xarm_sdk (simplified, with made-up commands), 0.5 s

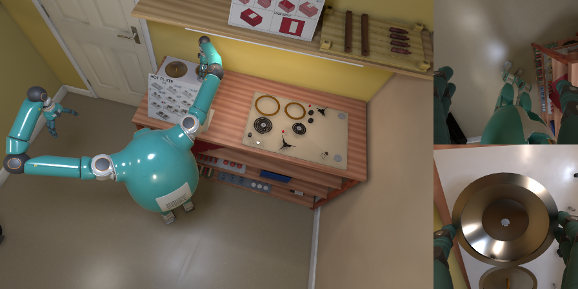R 495 -578 1008, -1 0 -100, -66 75 0, 126, tips 0 -73 146, 12 70 147, -12 70 147. L 358 321 1197, 0 0 -100, 47 -88 0, 126, tips 0 75 145, 12 -74 147, -12 -74 147. Base. Camera -612 35 2313, 38 -26 -89, -51 -86 3
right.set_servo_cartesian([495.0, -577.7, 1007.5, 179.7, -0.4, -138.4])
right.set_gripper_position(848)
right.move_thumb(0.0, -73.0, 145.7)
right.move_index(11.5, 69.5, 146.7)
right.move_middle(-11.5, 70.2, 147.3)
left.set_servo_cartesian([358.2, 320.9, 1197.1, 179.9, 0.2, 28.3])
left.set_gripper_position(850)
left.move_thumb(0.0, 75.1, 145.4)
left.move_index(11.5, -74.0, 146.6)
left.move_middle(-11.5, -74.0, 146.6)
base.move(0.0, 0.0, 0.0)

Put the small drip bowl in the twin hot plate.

right.set_servo_cartesian([495.4, -580.7, 989.0, 180.4, 1.1, -138.4])
right.set_gripper_position(747)
right.move_thumb(0.0, -58.8, 149.7)
right.move_index(11.5, 53.7, 150.6)
right.move_middle(-11.5, 62.4, 149.5)
left.set_servo_cartesian([357.9, 320.3, 1197.5, 179.9, 0.2, 28.3])
base.move(0.1, 0.1, 0.0)
